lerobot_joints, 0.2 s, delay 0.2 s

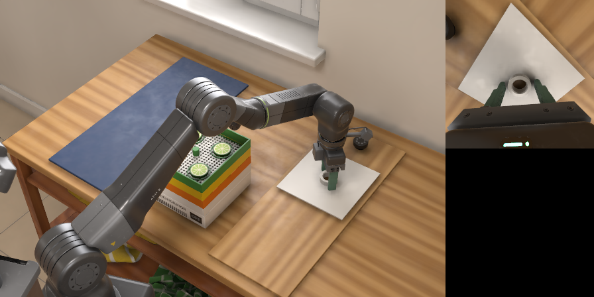R joints 36 66 41 0 73 30, 593 -467 32, 0 0 -100, -92 -40 0, 62. Torso joints 469. Base. Camera -714 -621 1352, 69 24 -68, 28 -96 -4
{"j1.pos": 36.0, "j2.pos": 66.2, "j3.pos": 40.5, "j4.pos": 0.1, "j5.pos": 73.3, "j6.pos": 30.2, "grip.pos": 56, "t1.pos": 468.6, "forward.pos": 0.0, "left.pos": 0.0, "turn_left.pos": 0.0}

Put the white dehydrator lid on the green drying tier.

{"j1.pos": 36.0, "j2.pos": 66.2, "j3.pos": 40.4, "j4.pos": 0.1, "j5.pos": 73.4, "j6.pos": 29.7, "grip.pos": 38, "t1.pos": 468.7, "forward.pos": -0.1, "left.pos": 0.2, "turn_left.pos": 0.0}
